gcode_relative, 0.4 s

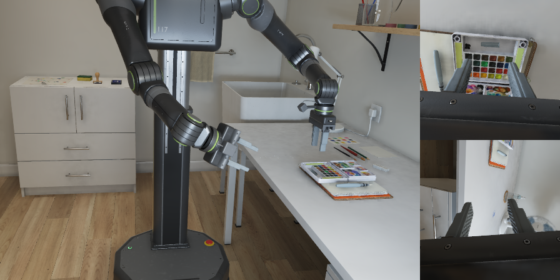R 534 151 188, -20 87 -46, -19 43 88, 51. L 267 498 130, 0 0 -100, -100 -2 0, 52. Camera 1510 -163 562, -93 19 -31, 19 98 5

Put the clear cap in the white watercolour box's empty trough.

T2 G91 G1 X-0.5 Y-0.9 Z1.7
